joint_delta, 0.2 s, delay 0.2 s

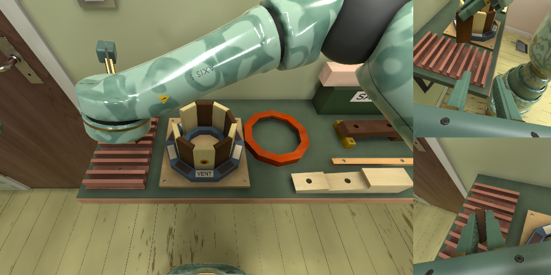R joints 111 -9 -103 101 -155 81 71, 453 189 168, 64 39 -66, 51 -86 0, 12. L joints 124 102 -113 105 -69 100 -112, 353 391 198, 10 -83 -55, -99 -13 0, 34. Torso joints 305. Base. Head 0 54. Camera 152 0 471, 59 0 -81, 0 -100 0

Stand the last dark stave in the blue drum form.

R549454454461519674618488 L498499497499501497498500 T502 B500500500 E500499
